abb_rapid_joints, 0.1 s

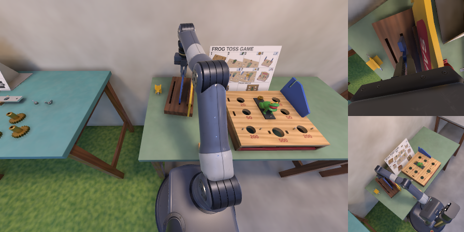R joints -9 53 29 0 98 18, 663 94 134, 0 0 -100, -15 -99 0, 8. Torso joints 304. Base. Head 0 53. Camera 16 154 561, 60 0 -80, 0 -100 0
MoveAbsJ [-8.9,52.8,29.4,-0.2,97.6,17.6], vmax, fine, tool0;
g_MoveTo 8.1;
Set_torso [303.5];
Set_base [0.0,0.0,0.0];
Set_head [0.0,53.1];

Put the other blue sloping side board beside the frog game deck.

MoveAbsJ [-9.2,52.3,26.1,-0.2,101.5,17.9], vmax, fine, tool0;
g_MoveTo 0.0;
Set_base [0.1,0.0,0.0];
